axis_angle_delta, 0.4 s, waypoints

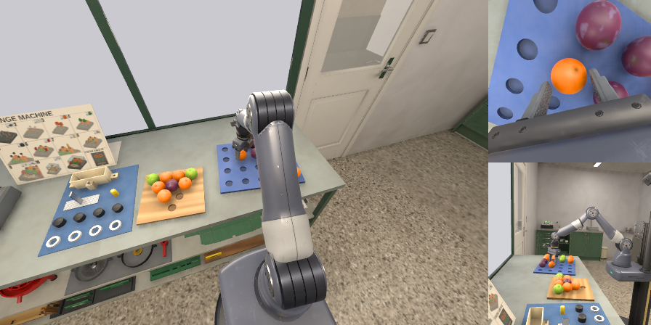R 630 -45 50, 7 6 -100, 60 -80 0, 62. Base. Camera 17 131 703, 63 -19 -75, -29 -96 0

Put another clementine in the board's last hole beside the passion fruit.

position: 0.1 0.1 -1.5; rotation: -0.47 -0.85 0.25 0.2; gripper: 5.4
base: 0.0 0.0 0.0
